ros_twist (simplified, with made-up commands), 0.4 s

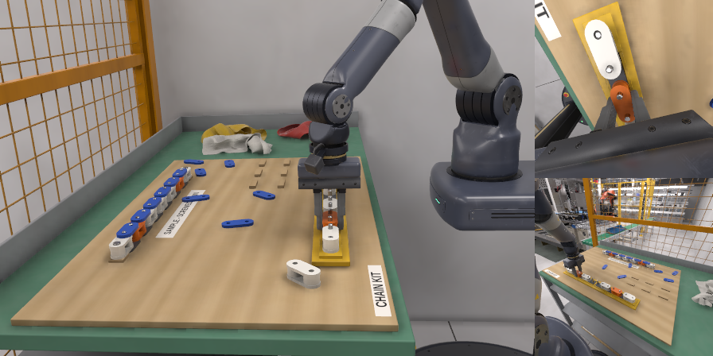R 411 301 43, 0 0 -100, 100 1 0, 27. Base. Camera 398 1256 422, 13 -95 -29, -99 -12 -5

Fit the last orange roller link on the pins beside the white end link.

twist: {linear: {x: -0.001, y: 0.002, z: 0.000}, angular: {x: 0.00, y: 0.00, z: 0.00}}
gripper: {position: 0.040}
cmd_vel: {linear: {x: 0.000, y: 0.000}, angular: {z: 0.000}}
